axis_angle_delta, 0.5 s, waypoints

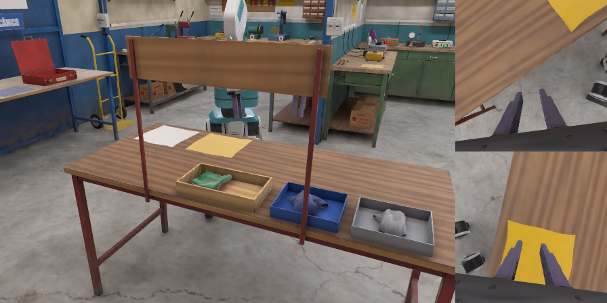R 486 -64 951, 24 9 -97, 84 -51 16, 39. L 489 264 946, 26 -16 -95, -85 -51 -15, 37. Base. Camera 2293 -391 1523, -91 14 -39, 15 99 0

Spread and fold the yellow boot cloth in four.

right position: 0.0 0.0 0.0; rotation: -0.98 0.19 -0.10 0.1
left position: 0.0 0.0 0.0; rotation: -0.06 -0.98 0.17 0.2
base: 0.0 0.0 -16.6
